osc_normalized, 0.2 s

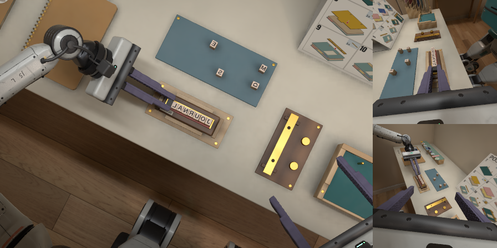R 391 -78 252, 42 69 -59, 85 -53 -1, 128. L 424 233 55, 2 -81 -59, -100 -3 0, 14. Base. Camera 306 126 1303, 8 4 -100, 46 -89 0

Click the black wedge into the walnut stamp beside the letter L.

[0.000, 0.000, 0.000, 0.000, 0.000, 0.000, -1.00, -0.001, -0.001, -0.048, 0.000, 0.000, 0.000, 0.89, 0.000, 0.000, 0.000]
